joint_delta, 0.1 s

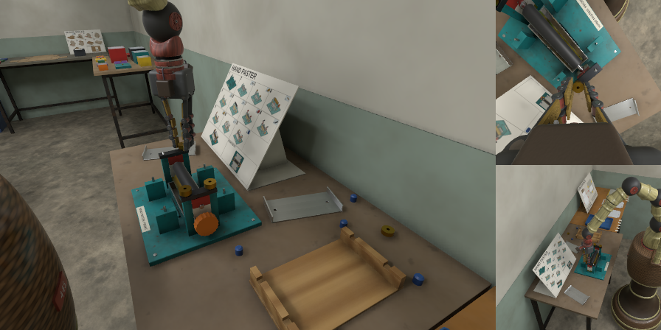R joints -35 15 38 94 0 33 159, 460 306 140, 0 0 -100, -83 56 0, 23. Torso joints 272. Base. Camera 388 -384 433, 30 82 -49, 93 -36 -3

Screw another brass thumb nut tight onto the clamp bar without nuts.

R500500500499499501561515 B500500500
